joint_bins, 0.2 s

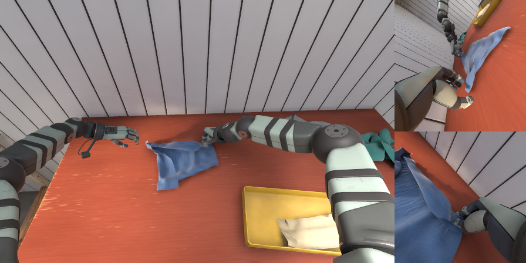R joints 86 25 65 76 26 11 -49, 606 -62 876, -6 23 -97, 97 25 0, 0, tips 12 38 103, 19 43 106, 3 38 106, -11 38 102. L joints 83 39 59 48 4 -60 -121, 599 241 910, 15 -31 -94, -11 94 -33, 34, tips 13 -16 105, 18 -63 105, 4 -63 105, -11 -63 102. Torso joints 801. Base. Head -3 50. Camera 133 -3 1530, 64 -3 -77, -5 -100 0

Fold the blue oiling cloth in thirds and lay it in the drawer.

128 128 128 128 128 128 128 0 128 128 128 128 128 128 128 128 128 128 128 128 128 131 132 140 129 143 134 78 128 120 126 128 131 128 128 129 128 128 130 128 128 128 128 128 128 128
